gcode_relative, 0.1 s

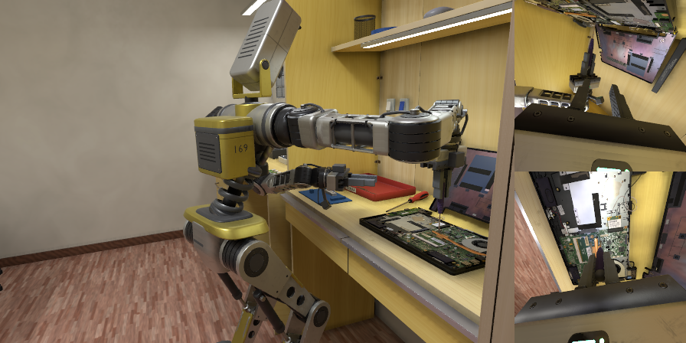R 307 -450 127, 0 0 -100, 98 -22 0, 13. L 260 -274 140, 46 -89 0, 89 46 0, 36. Base. Camera -572 -837 399, 58 78 -22, 80 -60 -5

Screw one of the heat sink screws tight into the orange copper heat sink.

T1 G91 G1 X-0.6 Y-0.9 Z0.5 A0.1 B-0.1 C13.0 S0.4
